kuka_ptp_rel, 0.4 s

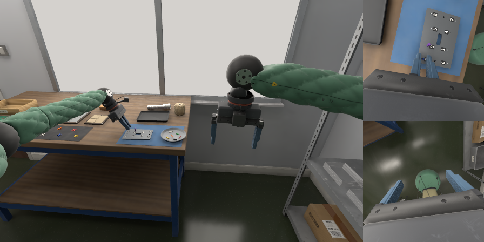R joints 96 36 -81 118 -81 98 -98, 638 -48 231, 0 0 -100, 0 -100 0, 110. L joints 82 48 -86 56 115 -78 -79, 981 487 31, 6 -49 -87, -99 -13 0, 13. Torso joints 616. Camera 155 21 551, 86 17 -47, 19 -98 0

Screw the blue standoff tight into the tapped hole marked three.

R: PTP_REL {A1 -0.12, A2 -0.03, A3 -0.05, A4 -0.18, A5 -0.10, A6 -0.07, A7 -0.27}
L: PTP_REL {A1 7.57, A2 6.02, A3 -14.13, A4 14.68, A5 -7.34, A6 22.44, A7 43.16}
